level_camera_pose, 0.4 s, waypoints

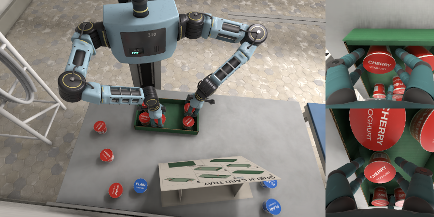R -15 900 440, 17 98 -2, 10 0 99, 59, tips 18 -38 131, 19 37 131, -19 37 131, -19 -37 131. L 152 903 506, -26 97 3, -10 1 -100, 60, tips 19 38 131, 19 -38 131, -19 -38 131, -19 38 131. Base. Camera 1799, 0 87 49, 100 -1 0
R496725360517598498510500599059t500500500i500500500m500500500r500500500 L538726377474597503490501400060t500500500i500500500m500500500r500500500 B500500500

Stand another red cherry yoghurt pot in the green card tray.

R496722360517599498510500599059 L538725377474597503491501400063t500501500i500497500
